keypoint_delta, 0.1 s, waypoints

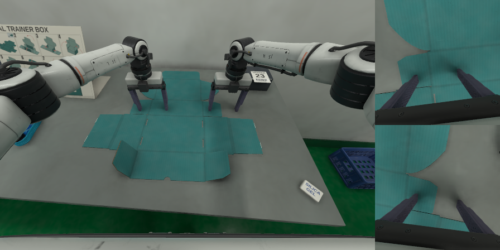R 163 470 472, -4 100 0, 100 4 0, 110. L -156 468 473, 3 100 1, 100 -3 0, 110. Base. Head 0 52. Camera 485, 0 78 62, 100 0 0

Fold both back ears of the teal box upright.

R500501501500499498500500499 L499503500498498500508501499 B500500500 E502500
